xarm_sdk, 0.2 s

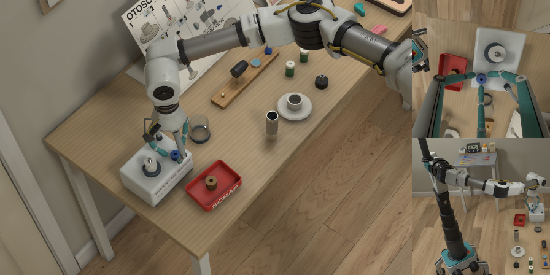R 607 -379 880, 0 0 -100, 53 -85 -1, 35, tips 0 -23 199, 21 12 199, -21 12 199. Base. Camera 362 588 2350, 9 -57 -82, -99 -8 -6
arm.set_servo_cartesian([607.5, -379.0, 879.6, -179.7, 0.0, 31.9])
arm.set_gripper_position(168)
arm.move_thumb(0.0, -22.7, 199.4)
arm.move_index(21.3, 12.0, 199.1)
arm.move_middle(-20.8, 12.1, 199.0)
base.move(0.0, 0.0, 0.0)

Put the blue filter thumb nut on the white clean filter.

arm.set_servo_cartesian([607.2, -378.6, 874.7, -179.7, -0.1, 31.8])
arm.set_gripper_position(137)
arm.move_thumb(0.0, -18.1, 199.5)
arm.move_index(17.9, 10.1, 199.1)
arm.move_middle(-18.8, 10.7, 198.9)
base.move(-0.1, 0.0, 0.0)
